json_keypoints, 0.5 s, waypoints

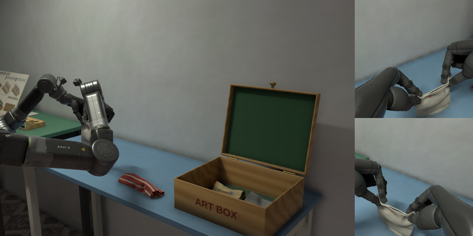R 582 -38 205, -3 44 -90, 100 7 0, 0, tips 14 40 125, 24 50 126, 2 50 126, -10 43 56, -22 42 51. L 583 56 204, -3 -44 -90, -100 7 0, 0, tips 15 -39 126, 26 -48 125, 9 -51 127, -10 -43 56, -22 -42 51. Base. Camera -374 -1277 615, 74 62 -25, 64 -77 -1
{"right": {"points": [586.1, -90.6, 313.0, 572.5, -38.6, 205.2, 592.4, -37.3, 205.2], "thumb": [13.6, 40.4, 124.9], "index": [24.0, 49.9, 125.6], "middle": [2.5, 49.8, 125.9], "ring": [-10.1, 43.1, 55.9], "little": [-21.8, 42.1, 51.0]}, "left": {"points": [587.1, 107.9, 311.8, 573.4, 56.3, 203.8, 593.4, 54.9, 203.8], "thumb": [15.4, -38.6, 125.9], "index": [25.5, -47.8, 124.9], "middle": [8.5, -50.8, 127.0], "ring": [-10.1, -42.8, 55.6], "little": [-21.9, -41.7, 50.5]}, "base": [0.0, 0.0, 0.000]}

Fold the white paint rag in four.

{"right": {"points": [553.5, -90.9, 293.9, 540.1, -39.0, 186.0, 560.1, -37.7, 186.1], "thumb": [17.8, 65.2, 114.0], "index": [20.0, 37.4, 120.1], "middle": [5.2, 38.1, 119.2], "ring": [-10.2, 42.8, 55.9], "little": [-21.5, 42.0, 51.0]}, "left": {"points": [554.7, 107.6, 292.9, 540.7, 56.2, 184.9, 560.7, 54.7, 184.8], "thumb": [17.6, -65.9, 115.0], "index": [20.0, -36.6, 120.4], "middle": [4.6, -37.4, 119.8], "ring": [-10.2, -43.1, 55.3], "little": [-21.4, -41.4, 50.9]}, "base": [0.0, 0.7, 0.000]}
